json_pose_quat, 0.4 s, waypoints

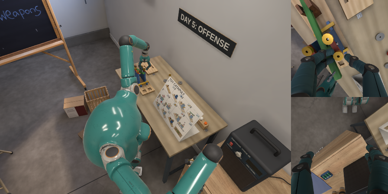R 453 -239 339, 0 0 -100, 0 100 0, 126, tips 0 -75 146, 12 74 147, -12 74 147. L 70 700 180, -4 0 -100, 100 3 -4, 25, tips 0 21 145, 12 -21 147, -12 -21 146. Base. Camera 242 -544 1204, -9 66 -75, 99 12 -1
{"right": {"position": [0.453, -0.239, 0.339], "rotation": [0.002, 0.000, -1.000, -0.002], "gripper": 0.126, "thumb": [0.000, -0.075, 0.146], "index": [0.012, 0.074, 0.147], "middle": [-0.012, 0.074, 0.147]}, "left": {"position": [0.070, 0.700, 0.180], "rotation": [0.014, -0.695, -0.719, 0.014], "gripper": 0.025, "thumb": [0.000, 0.021, 0.145], "index": [0.012, -0.021, 0.147], "middle": [-0.012, -0.021, 0.146]}, "base": [0.000, 0.000, 0.000]}

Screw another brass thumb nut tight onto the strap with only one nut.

{"left": {"position": [0.070, 0.698, 0.178], "rotation": [0.015, -0.823, -0.567, 0.009], "gripper": 0.004, "thumb": [0.000, 0.014, 0.143], "index": [0.012, -0.014, 0.145], "middle": [-0.012, -0.015, 0.145]}}
